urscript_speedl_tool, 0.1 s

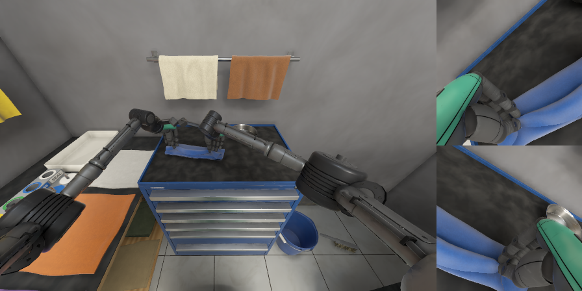R -36 418 519, -8 100 2, 19 -1 98, 0, tips 16 40 125, 22 52 126, 5 50 125, -13 47 122, -28 49 109. L -205 418 547, 9 100 -1, -20 1 -98, 0, tips 16 -38 125, 22 -52 126, 5 -51 125, -12 -47 122, -27 -49 109. Base. Head 0 36. Camera 579, 0 61 79, 100 0 0

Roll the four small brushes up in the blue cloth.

speedl(in_tool([-0.002, 0.000, 0.022, 0.00, 0.00, 0.00]), a=5) # right
rq_move(255) # right
set_thumb([0.000, 0.000, 0.000]) # right
set_index([0.000, 0.000, 0.000]) # right
set_middle([0.000, 0.000, 0.000]) # right
set_ring([0.000, 0.000, 0.000]) # right
set_little([0.000, 0.000, 0.000]) # right
speedl(in_tool([-0.002, -0.006, 0.019, 0.00, 0.00, 0.00]), a=5) # left
rq_move(255) # left
set_thumb([0.000, 0.000, 0.000]) # left
set_index([0.000, 0.000, 0.000]) # left
set_middle([0.000, 0.000, 0.000]) # left
set_ring([0.000, 0.000, 0.000]) # left
set_little([0.000, 0.000, 0.000]) # left
set_base([0.000, 0.000, 0.00])
set_head([0.00, 0.00])
